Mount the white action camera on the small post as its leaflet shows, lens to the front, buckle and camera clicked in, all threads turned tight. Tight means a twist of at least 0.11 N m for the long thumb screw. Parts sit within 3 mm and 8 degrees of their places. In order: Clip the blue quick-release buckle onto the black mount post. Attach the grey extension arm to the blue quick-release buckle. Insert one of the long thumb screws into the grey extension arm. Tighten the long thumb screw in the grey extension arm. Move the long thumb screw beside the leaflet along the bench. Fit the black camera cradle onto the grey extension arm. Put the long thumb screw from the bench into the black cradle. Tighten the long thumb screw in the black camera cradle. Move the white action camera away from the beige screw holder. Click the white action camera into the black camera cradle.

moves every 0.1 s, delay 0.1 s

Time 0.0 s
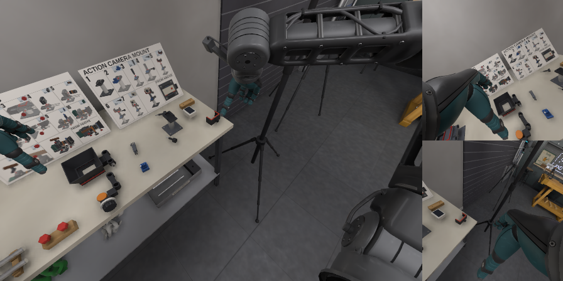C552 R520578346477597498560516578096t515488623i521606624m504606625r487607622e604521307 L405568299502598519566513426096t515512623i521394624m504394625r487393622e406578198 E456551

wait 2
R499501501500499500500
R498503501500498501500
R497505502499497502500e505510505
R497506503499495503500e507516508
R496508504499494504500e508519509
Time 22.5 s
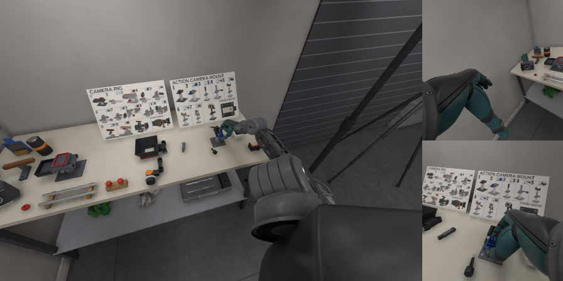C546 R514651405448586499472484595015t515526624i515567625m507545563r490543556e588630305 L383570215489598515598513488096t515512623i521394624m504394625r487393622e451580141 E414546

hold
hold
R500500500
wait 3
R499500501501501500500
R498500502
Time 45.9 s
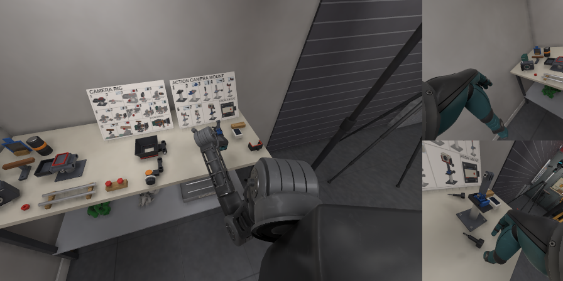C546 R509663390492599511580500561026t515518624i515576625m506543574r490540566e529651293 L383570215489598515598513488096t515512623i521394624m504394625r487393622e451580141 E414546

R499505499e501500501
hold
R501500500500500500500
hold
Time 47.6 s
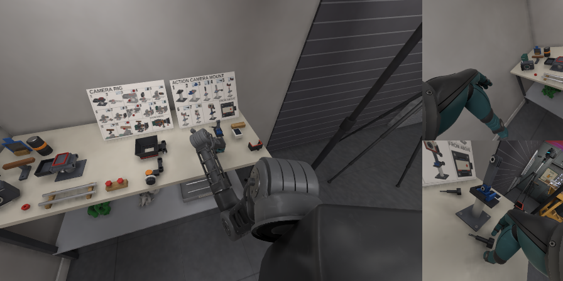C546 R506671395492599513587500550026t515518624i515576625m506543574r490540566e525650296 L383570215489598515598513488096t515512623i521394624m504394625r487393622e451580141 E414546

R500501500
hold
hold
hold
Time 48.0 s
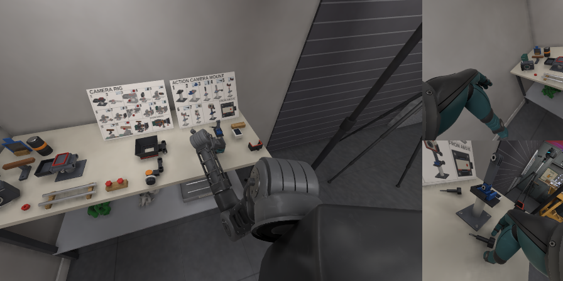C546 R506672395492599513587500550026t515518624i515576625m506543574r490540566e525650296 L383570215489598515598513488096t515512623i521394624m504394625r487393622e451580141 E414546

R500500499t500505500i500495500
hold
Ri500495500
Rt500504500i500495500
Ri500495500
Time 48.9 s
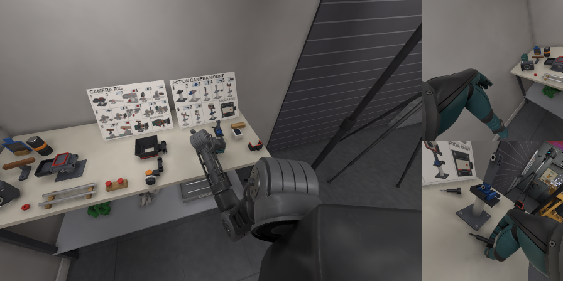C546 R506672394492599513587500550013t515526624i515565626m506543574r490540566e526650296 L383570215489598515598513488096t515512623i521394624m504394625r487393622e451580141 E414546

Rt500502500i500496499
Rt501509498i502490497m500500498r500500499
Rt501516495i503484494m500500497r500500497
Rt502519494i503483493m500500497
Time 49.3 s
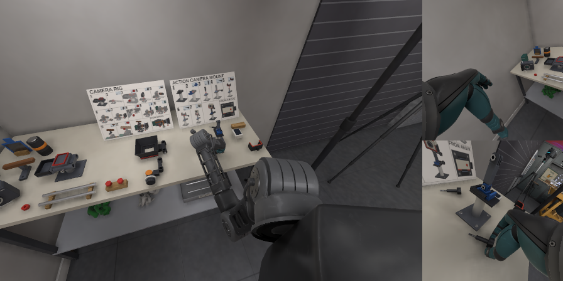C546 R506672394492599513587500550011t515527624i516561625m506543573r490540565e526650296 L383570215489598515598513488096t515512623i521394624m504394625r487393622e451580141 E414546

Rt502520494i503482493m500500497r500500497
Rm500500497r500500497
R498493500500499500500i503483494m500500497
R494481502499497501500m500500497r500500497
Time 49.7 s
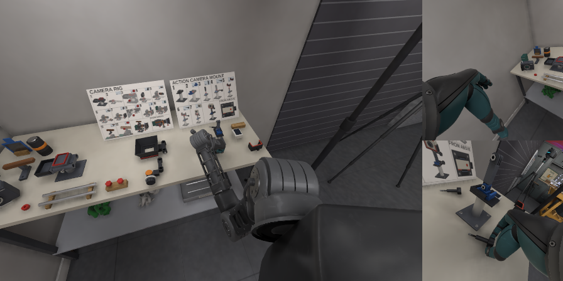C546 R506672394492599513586500550009t515528624i516561625m507543569r490540561e526650296 L383570215489598515598513488096t515512623i521394624m504394625r487393622e451580141 E414546

R494475500498490503500
R499480493495481505500t502518495i502482494m500500497r500501497e515502499
R507489486493473507500
R511492486494470509500m500500497r500501498
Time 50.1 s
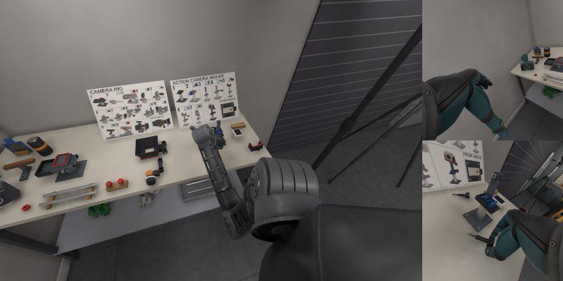C546 R505664392486599506576506565009t515528624i516561625m507544566r490541558e527651297 L383570215488598515598513488096t515512623i521394624m504394625r487393622e451580140 E414546

R511491491496470510500
R513489494497470511500m500501498r500501499
R518488498499471512500
R523485503501472514500
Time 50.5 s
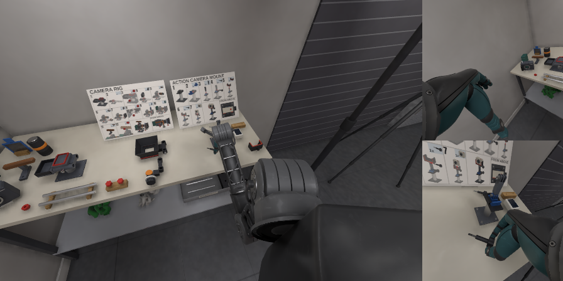C546 R509660388474596492540519590009t515528624i516561626m507544563r490542556e538651293 L383570215489598515598513488096t515512623i521394624m504394625r487393622e451580141 E414546

R527483509505473516500r500501499
R530479515509475518500
R533479520513478519500
R535479525517482519500
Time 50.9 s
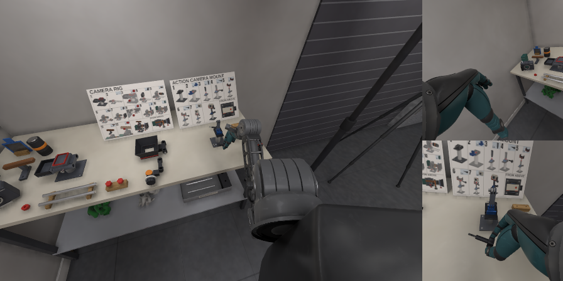C546 R520653392458590487501515599010t515528624i516561626m507545563r490543556e547650295 L383570215489598515598513488096t515512623i521394624m504394625r487393622e451580141 E414546

R533481530522485517500
R527485534526489513500
R517492535529493507500
R506501535531497500500
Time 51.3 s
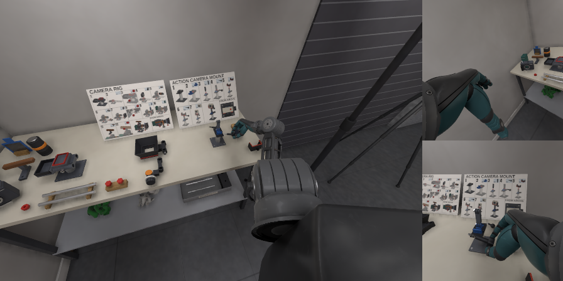C546 R531645405441581503481482597010t515528624i516561626m507545563r490543555e553649300 L383570215489598515598513488096t515512623i521394624m504394625r487393622e451580141 E414546

R497507532529500495500
R491510528524502492500
R489510522518502491500
R491508516513502492500
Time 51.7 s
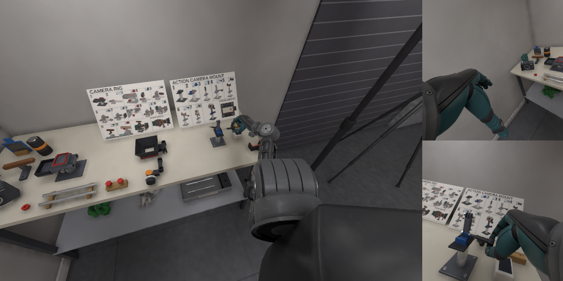C546 R531648419447578533478450584010t515528624i516561626m507545563r490543555e549650301 L383570215489598515598513488096t515512623i521394624m504394625r487393622e451580141 E414546

R494506509508502495500
hold
hold
hold
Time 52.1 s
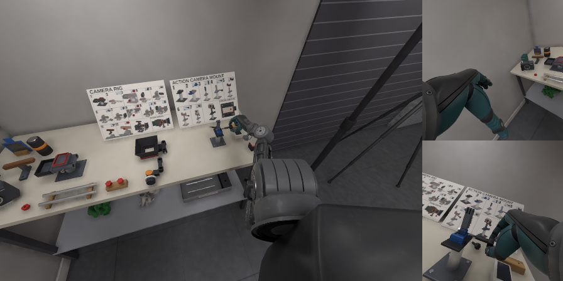C546 R529650423452577541476443579010t515528624i516561626m507545563r490543555e546650300 L383570215489598515598513488096t515512623i521394624m504394625r487393622e451580141 E414546

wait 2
R499500501501499500500t503518494
R498500502502499501500
R498500502502499502500
R497500500501499502500
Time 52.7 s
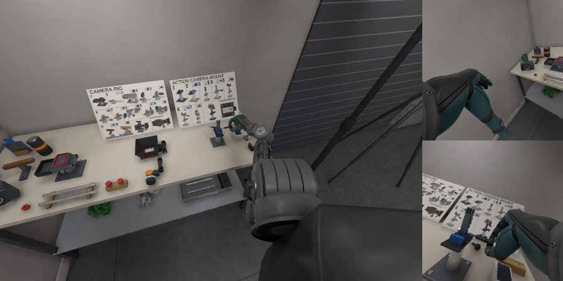C546 R528649423451576542476442578009t516529624i516561626m507545563r490543555e545650300 L383570215489598515598513488096t515512623i521394624m504394625r487393622e451580141 E414546

R496501499
R495501498
R495500498
R495500498
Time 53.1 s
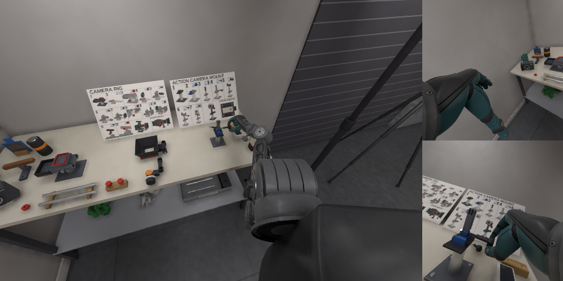C546 R527650423450575542476441577009t516529624i516562626m507545563r490543555e545650300 L383570215489598515598513488096t515512623i521394624m504394625r487393622e451580141 E414546

R500500500
hold
hold
hold
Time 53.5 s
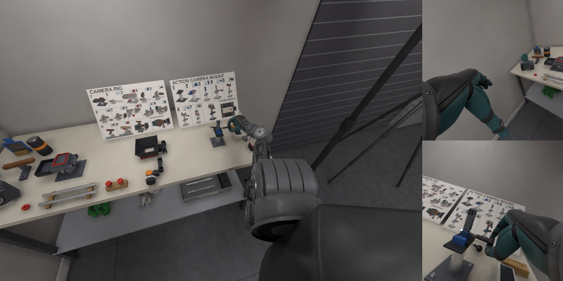C546 R527650423450575542476441577009t516529624i516562626m507545563r490543555e545650300 L383570215489598515598513488096t515512623i521394624m504394625r487393622e451580141 E414546

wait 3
R501500501
R503500501
R503500501501500498500
R501500500502501496500
R499500499502501496500
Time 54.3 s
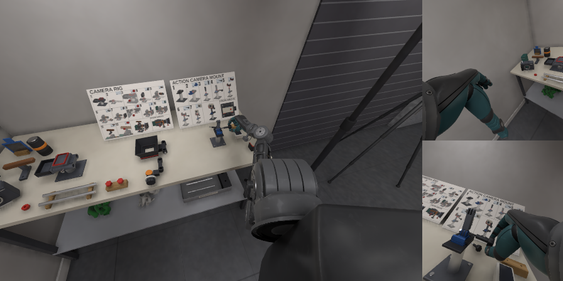C546 R528650423450576542476441577009t517529624i516562626m507545563r490543555e545650300 L383570215489598515598513488096t515512623i521394624m504394625r487393622e451580141 E414546

R498500499
R497499499
R496499499
R495500498
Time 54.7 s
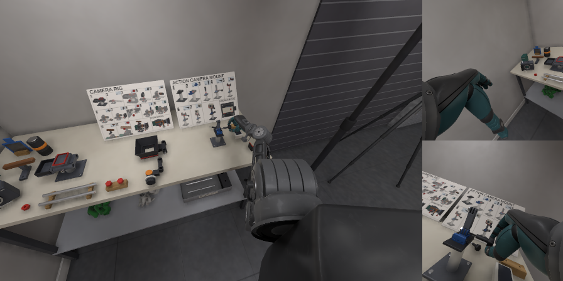C546 R527650423453577544474441576009t517529624i516562626m507545563r490543555e545650299 L383570215489598515598513488096t515512623i521394624m504394625r487393622e451580141 E414546

R500500500
hold
hold
hold
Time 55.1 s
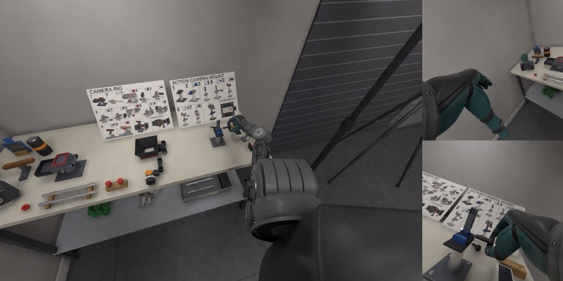C546 R527649423453577544475440576009t516529624i516562626m507545563r490543555e545650299 L383570215489598515598513488096t515512623i521394624m504394625r487393622e451580141 E414546

hold
Rt501517495
hold
R501500500
R502500501
R503501502
R501501503
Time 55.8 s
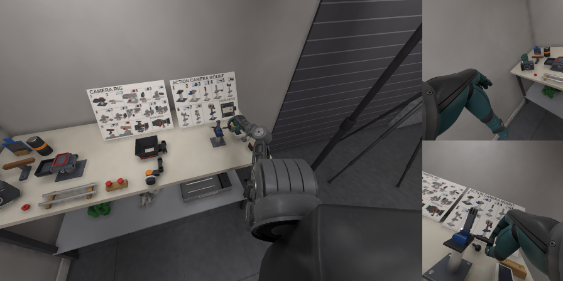C546 R527649423453577544475441576009t516529624i516562626m507545563r490543555e545650299 L383570215489598515598513488096t515512623i521394624m504394625r487393622e451580141 E414546

R499501503
R498501501
R497501499
R496500498
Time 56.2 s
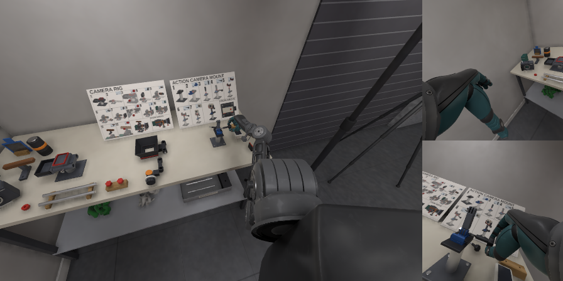C546 R527650424453577544475440576009t516529624i516562626m507545563r490543555e545650300 L383570215489598515598513488096t515512623i521394624m504394625r487393622e451580141 E414546

R495500499
R494500499
R500500500
hold
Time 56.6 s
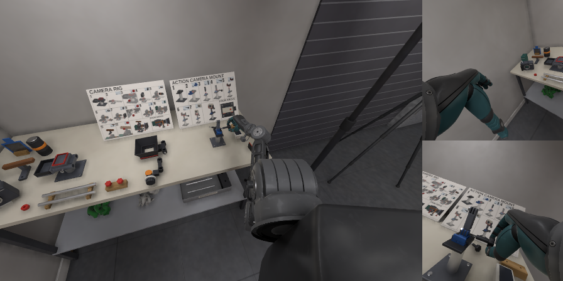C546 R526650423454577544475440576009t515529624i516562626m507545563r490543555e544650299 L383570215489598515598513488096t515512623i521394624m504394625r487393622e451580140 E414546

hold
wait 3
R500500500
R502500501
R503500501
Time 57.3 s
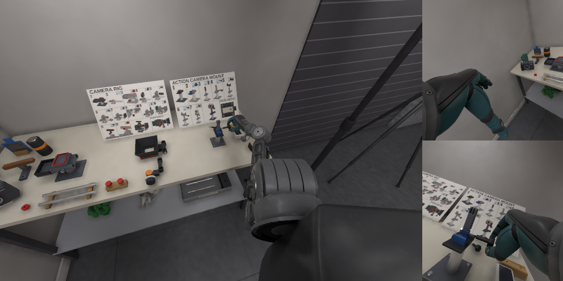C546 R526650424453577544475440576009t515529624i516562626m507545563r490543555e545650299 L383570215489598515598513488096t515512623i521394624m504394625r487393622e451580141 E414546

R504500499499500501500
R503499498499499502500
R502498497499499503500
R501498498499499502500
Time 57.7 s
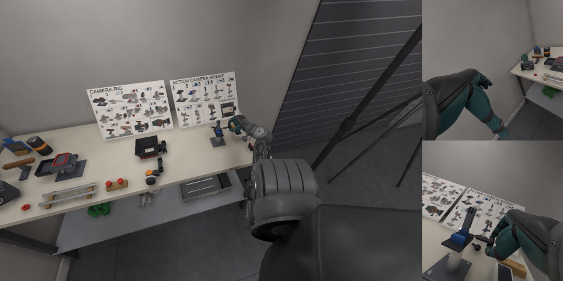C546 R528650423452576543475441577009t515529624i516562626m507545563r490543555e546650300 L383570215489598515598513488096t515512623i521394624m504394625r487393622e451580141 E414546

R500499498
R498500499t503517495
R496500499
R495500498
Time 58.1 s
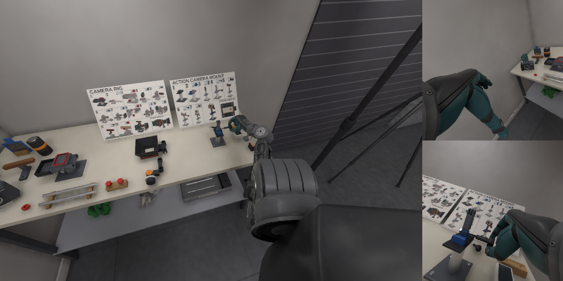C546 R528649422450576542475441577009t516529624i516562626m507545563r490543555e546650300 L383570215489598515598513488096t515512623i521394624m504394625r487393622e451580141 E414546

R495500498
R500500500
hold
hold
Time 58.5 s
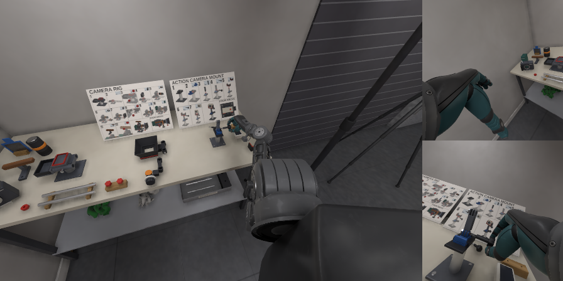C546 R527649422450576542475441577009t516529624i516562626m507545563r490543555e546650299 L383570215489598515598513488096t515512623i521394624m504394625r487393622e451580141 E414546

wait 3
R500500500
R501500500
R503500501
R503501503
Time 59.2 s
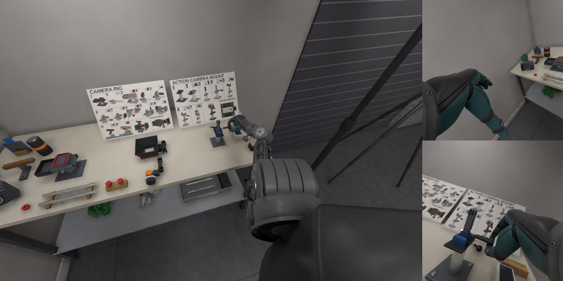C546 R527649422450576542475441577009t517529624i516562626m507545563r490543555e546650299 L383570215489598515598513488096t515512623i521394624m504394625r487393622e451580141 E414546

R501502504501500499500
R499503504
R498503504501500498500
R498501503
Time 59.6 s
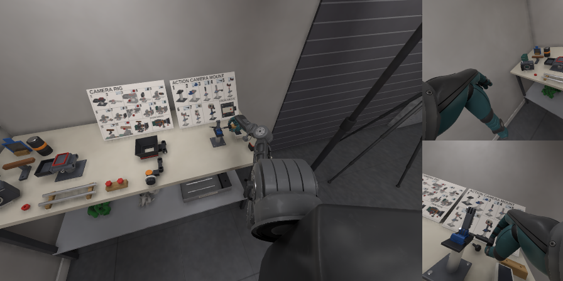C546 R527650424451576543475441576009t517529624i516562626m507545563r490543555e546650300 L383570215489598515598513488096t515512623i521394624m504394625r487393622e451580141 E414546

R498500501
R497500499
R495500498
R494500498
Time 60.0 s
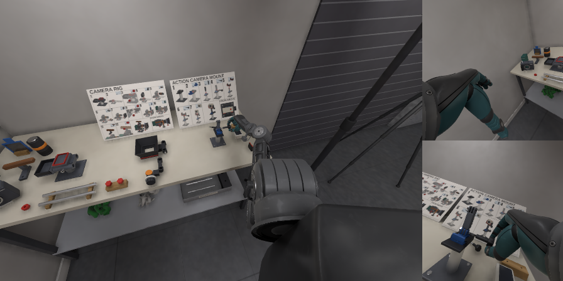C546 R526650424452576543474441576009t517529624i516562626m507545563r490543555e546650301 L383570215489598515598513488096t515512623i521394624m504394625r487393622e451580141 E414546

R500500500
hold
hold
hold
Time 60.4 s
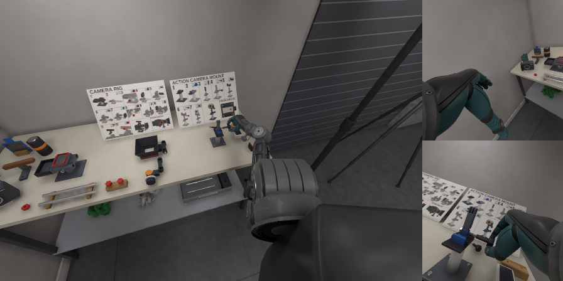C546 R526650424452576543474441576009t516529624i516562626m507545563r490543555e546650300 L383570215489598515598513488096t515512623i521394624m504394625r487393622e451580141 E414546

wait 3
R501500500
R503500501
R503499500
R502497499
R500497498
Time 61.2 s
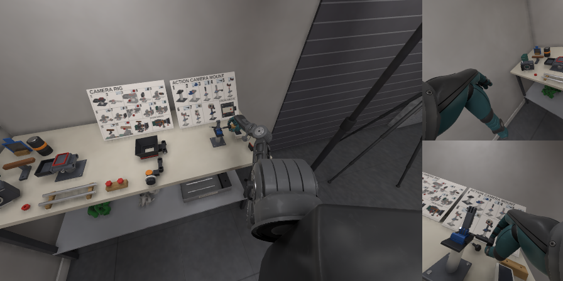C546 R527650424452576543474441576009t517529624i516562626m507545563r490543555e547650301 L383570215489598515598513488096t515512623i521394624m504394625r487393622e451580141 E414546

hold
R497500499
R496500499
R495500498t501517495i503481492
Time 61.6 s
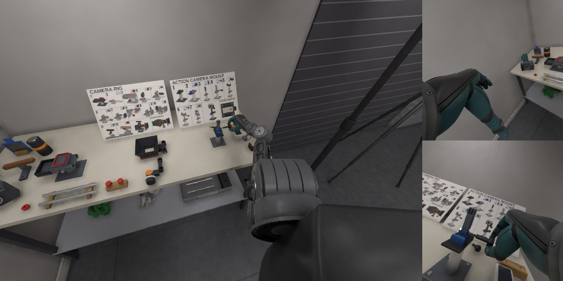C546 R527649424452576543474441576009t517529624i516562626m507545563r490543555e546650300 L383570215489598515598513488096t515512623i521394624m504394625r487393622e451580141 E414546

R494501498
R500500500
hold
hold
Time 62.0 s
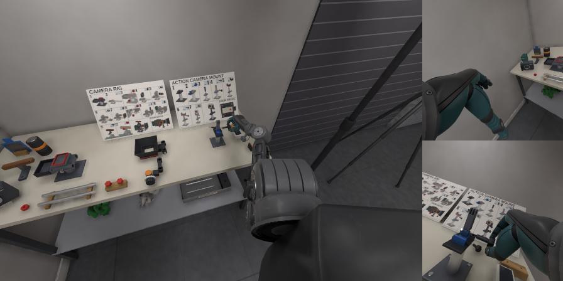C546 R526649423452576543474441576009t516528624i516561625m507545563r490543555e546650300 L383570215489598515598513488096t515512623i521394624m504394625r487393622e451580140 E414546

hold
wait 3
R501501500
R503501501
R503501500
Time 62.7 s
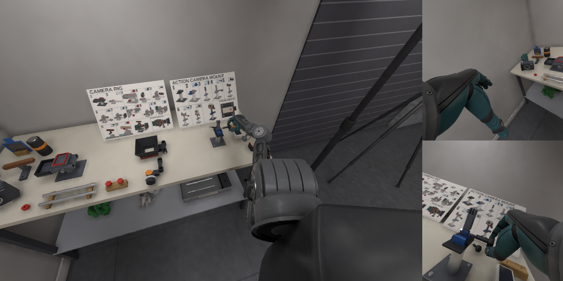C546 R527650423452576543474441576010t516528624i517561625m507545563r490543555e546650300 L383570215489598515598513488096t515512623i521394624m504394625r487393622e451580141 E414546

R502502500500500501500
R500502499
R499501499
R497500499
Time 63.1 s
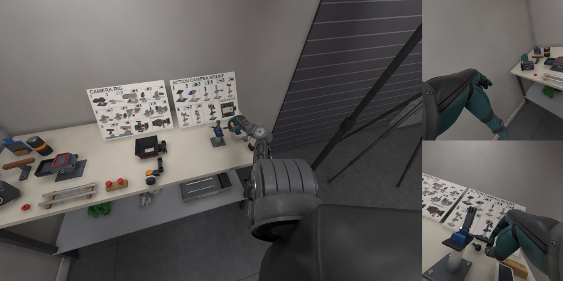C546 R527650423451576543474441576010t516528624i517561625m507545563r490543555e547650300 L383570215489598515598513488096t515512623i521394624m504394625r487393622e451580141 E414546

R495500499
R494500498
R500500500
hold
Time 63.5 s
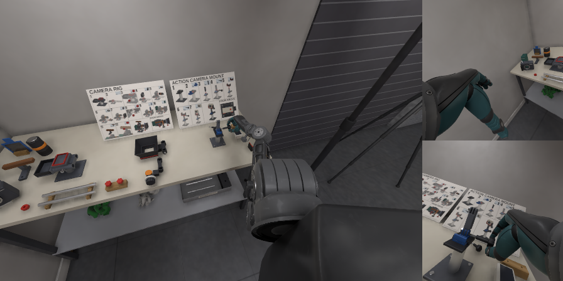C546 R526650423451576543475440576009t515528624i516561625m507545563r490543555e546650299 L383570215489598515598513488096t515512623i521394624m504394625r487393622e451580140 E414546

hold
Rt503518495i502482494
hold
hold
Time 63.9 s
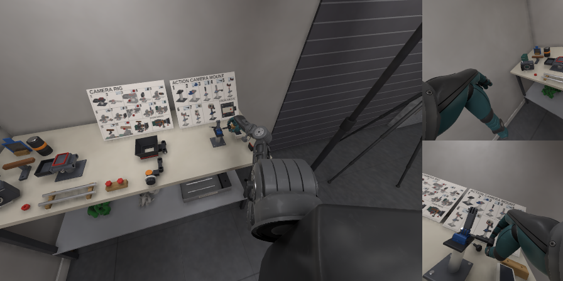C546 R527650423451576543474440576010t516528624i516561625m507545563r490543555e546650299 L383570215489598515598513488096t515512623i521394624m504394625r487393622e451580141 E414546

hold
R501500500
R502499500
R502499501499499501500
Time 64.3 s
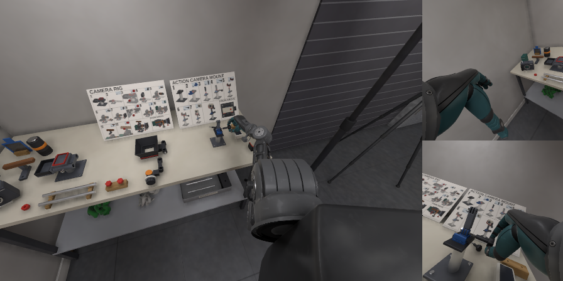C546 R527650423451576543474440576010t516528624i516561625m507544563r490543555e547650299 L383570215489598515598513488096t515512623i521394624m504394625r487393622e451580141 E414546

R501498501499499502500
hold
hold
hold
hold
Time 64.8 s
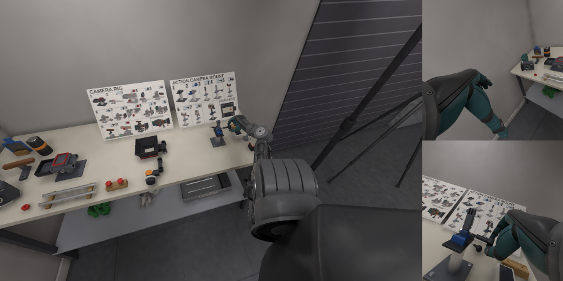C546 R527650423449576542475441577010t517528624i516561625m507544563r490543555e547650300 L383570215489598515598513488096t515512623i521394624m504394625r487393622e451580141 E414546

hold
R500501501
R500502501
hold
hold
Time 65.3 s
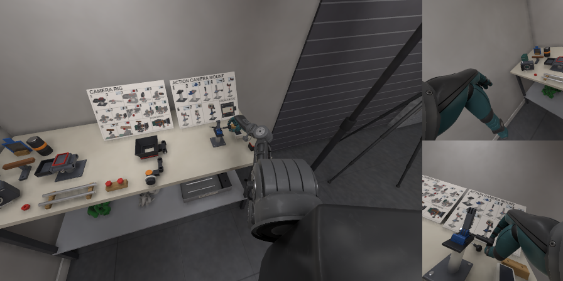C546 R527650424449576542475441576010t517528624i516561625m507544563r490543555e547650300 L383570215489598515598513488096t515512623i521394624m504394625r487393622e451580141 E414546

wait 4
R500501500
hold
hold
R499500500t501518495m500501500
hold
R499500499
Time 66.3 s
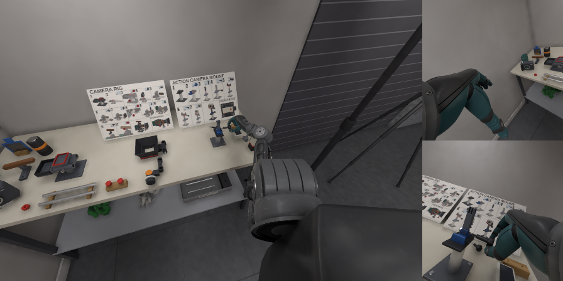C546 R527650424449576542475441577010t517528624i516561625m507545563r490543555e547650300 L383570215489598515598513488096t515512623i521394624m504394625r487393622e451580141 E414546

R499500499
R498500499
R498500500
R498500500
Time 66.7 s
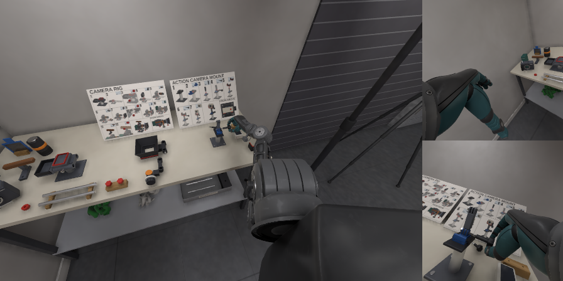C546 R526650423449575542475441577010t516528624i516561625m507545563r490543555e547650300 L383570215489598515598513488096t515512623i521394624m504394625r487393622e451580141 E414546

hold
R499500499
hold
R499500500
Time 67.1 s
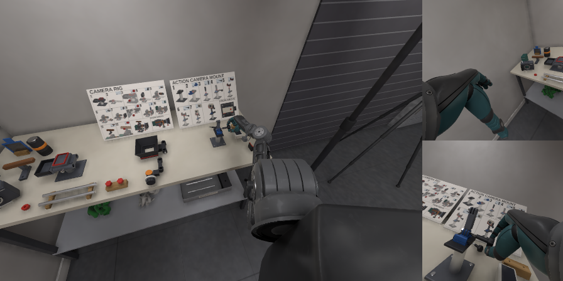C546 R526650423449575542475441576010t516528624i516561625m507545563r490543555e547650300 L383570215489598515598513488096t515512623i521394624m504394625r487393622e451580141 E414546

hold
hold
hold
hold
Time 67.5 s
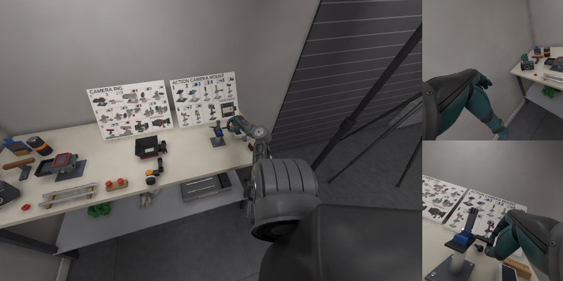C546 R526650423449575542475441577010t516528624i516561625m507545563r490543555e547650300 L383570215489598515598513488096t515512623i521394624m504394625r487393622e451580141 E414546

R500499499501501498500
R499498498502502497500
R498498497502503496500
R497498497502503496500
R497498498
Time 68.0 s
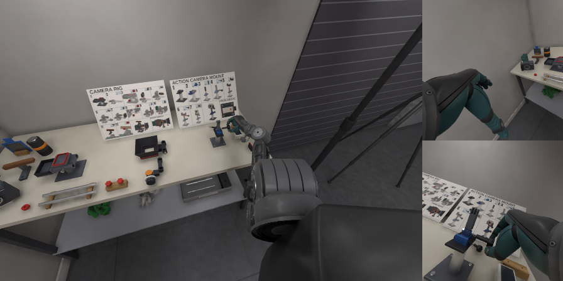C546 R525650423453576544475440576010t516528624i516561625m507545563r490543555e546650298 L383570215489598515598513488096t515512623i521394624m504394625r487393622e451580141 E414546

R497500498
R497500498
R496500499
R495500499t500518495
